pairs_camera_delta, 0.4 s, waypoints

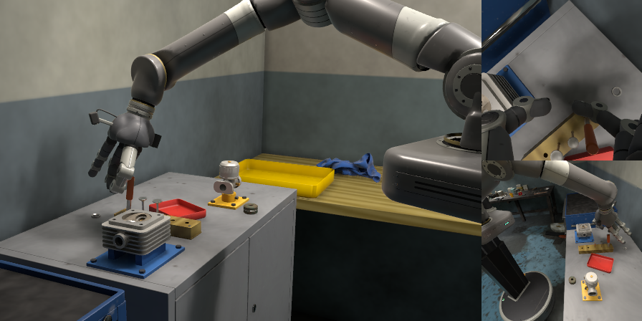R -289 65 1175, -34 94 -2, -39 -12 91, 29, tips 0 -27 158, 30 125 157, 0 25 160, -30 122 160. Camera 436, 2 -97 -22

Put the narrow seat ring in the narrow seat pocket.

position x=-52 y=+23 z=+92 rotation rx=+8.5 ry=+26.4 rz=+0.9 grip=+1 thumb thumb_x=+0 thumb_y=+0 thumb_z=+0 index index_x=+0 index_y=-1 index_z=+0 middle middle_x=+0 middle_y=+0 middle_z=+0 ring ring_x=+0 ring_y=+3 ring_z=-3
